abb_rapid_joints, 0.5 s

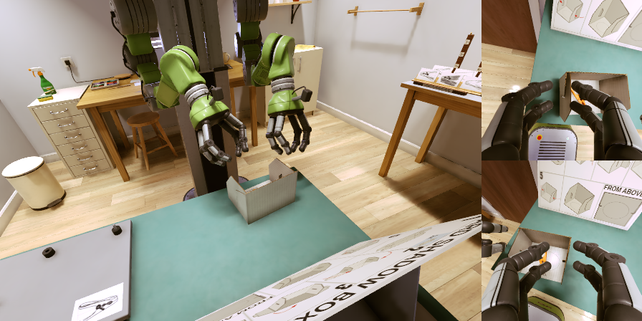R joints -13 -34 69 88 34 -97 113, 539 -65 179, 64 24 -73, 36 -93 0, 36, tips 18 -26 146, 18 26 146, -18 26 146, -18 -26 146. L joints -12 -32 81 69 34 -108 145, 540 99 148, 47 -10 -88, 11 -98 16, 27, tips 18 22 147, 18 -21 146, -18 -22 147, -18 22 146. Torso joints 646. Base. Camera 975 -194 467, -78 27 -56, 37 93 -7
T_ROB_R: MoveAbsJ [-13.5,-34.0,69.1,88.2,34.4,-96.7,112.9], vmax, fine, tool0;
T_ROB_R: g_MoveTo 35.7;
T_ROB_R: Set_thumb [18.3,-26.0,146.5];
T_ROB_R: Set_index [18.4,25.7,146.2];
T_ROB_R: Set_middle [-18.4,26.3,146.3];
T_ROB_R: Set_ring [-18.4,-25.9,146.5];
T_ROB_L: MoveAbsJ [-12.3,-32.0,81.0,69.1,34.3,-108.4,145.5], vmax, fine, tool0;
T_ROB_L: g_MoveTo 27.4;
T_ROB_L: Set_thumb [18.5,22.0,146.7];
T_ROB_L: Set_index [18.4,-21.5,146.4];
T_ROB_L: Set_middle [-18.4,-21.9,146.6];
T_ROB_L: Set_ring [-18.4,21.7,146.3];
Set_torso [646.4];
Set_base [0.0,0.0,0.0];

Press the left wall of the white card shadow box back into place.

T_ROB_R: g_MoveTo 36.0;
T_ROB_R: Set_thumb [18.3,-25.2,146.1];
T_ROB_R: Set_index [18.4,26.1,145.9];
T_ROB_R: Set_middle [-18.4,26.3,146.0];
T_ROB_R: Set_ring [-18.4,-25.6,146.9];
T_ROB_L: MoveAbsJ [-25.6,-35.1,67.9,78.1,2.0,-86.4,146.8], vmax, fine, tool0;
T_ROB_L: g_MoveTo 27.7;
T_ROB_L: Set_thumb [18.5,22.1,146.7];
T_ROB_L: Set_index [18.4,-21.8,146.5];
T_ROB_L: Set_middle [-18.4,-21.6,146.7];
T_ROB_L: Set_ring [-18.4,22.0,146.3];
